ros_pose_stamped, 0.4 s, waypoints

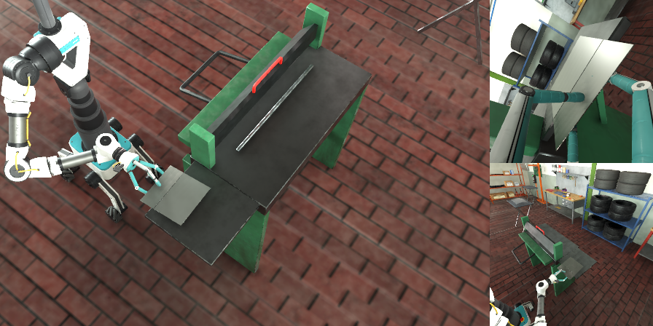R 657 -124 917, 99 8 -14, -14 -1 -99, 56, tips 0 18 182, 35 24 199, -35 25 199. Base. Camera 1444 -663 2746, -28 40 -87, 77 63 4
pose: {position: {x: 0.6570, y: -0.1242, z: 0.9171}, orientation: {x: -0.556, y: 0.511, z: -0.445, w: 0.483}}
gripper: {position: 0.0560}
thumb: {thumb_x: 0.0000, thumb_y: 0.0181, thumb_z: 0.1817}
index: {index_x: 0.0347, index_y: 0.0244, index_z: 0.1995}
middle: {middle_x: -0.0348, middle_y: 0.0247, middle_z: 0.1994}
base: {forward: 0.0000, left: 0.0000, turn_left: 0.000}

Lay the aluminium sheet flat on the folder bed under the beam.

pose: {position: {x: 0.6541, y: -0.1240, z: 0.9257}, orientation: {x: -0.556, y: 0.511, z: -0.444, w: 0.482}}
gripper: {position: 0.0638}
thumb: {thumb_x: 0.0000, thumb_y: 0.0355, thumb_z: 0.1684}
index: {index_x: 0.0342, index_y: 0.0195, index_z: 0.1997}
middle: {middle_x: -0.0338, middle_y: 0.0195, middle_z: 0.1996}
base: {forward: -0.0002, left: 0.0000, turn_left: 0.000}
